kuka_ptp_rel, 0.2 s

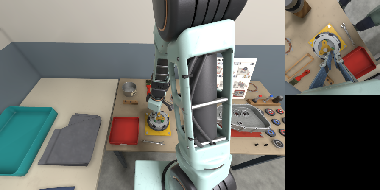R joints -29 25 -18 135 20 23 109, 360 75 122, 0 0 -100, -91 41 0, 10. Torso joints 402. Base. Camera -3 137 753, 63 1 -77, 2 -100 0

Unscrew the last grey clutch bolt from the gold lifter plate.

PTP_REL {A1 4.51, A2 -0.66, A3 5.24, A4 0.31, A5 -5.47, A6 -0.77, A7 -15.94}
GRIP(8.2)
